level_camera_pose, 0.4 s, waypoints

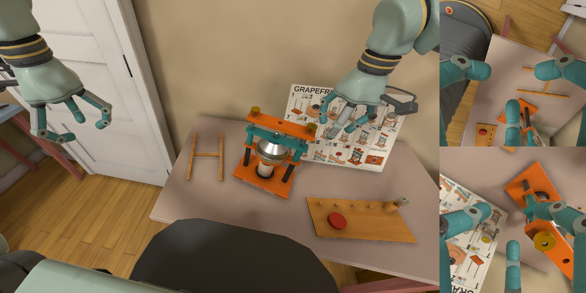R 299 297 344, -1 100 0, -99 -1 13, 53, tips 0 -35 146, 30 17 147, -30 17 147. L -301 261 295, 0 100 1, -63 0 78, 50, tips 0 33 133, 28 -16 134, -28 -16 134. Base. Camera 600, 0 73 68, 100 0 0
R575574336499600500401499513053t500500500i500500500m500500500 L425565324500600501437500578050t500500500i500500500m500500500 B500500500

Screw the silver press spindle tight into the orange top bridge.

R596588330498600499412498453053t500500501
